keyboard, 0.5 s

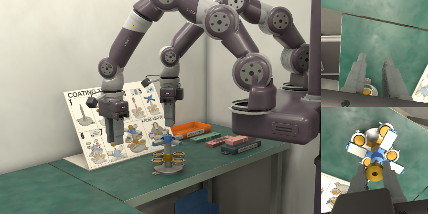R 24 346 1425, -1 100 0, -20 0 -98, 27. L -149 361 1273, 1 100 0, -66 1 75, 28. Base. Camera 519, -1 20 98, 100 3 0

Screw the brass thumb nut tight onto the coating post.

R> a8 f10 s2 x27
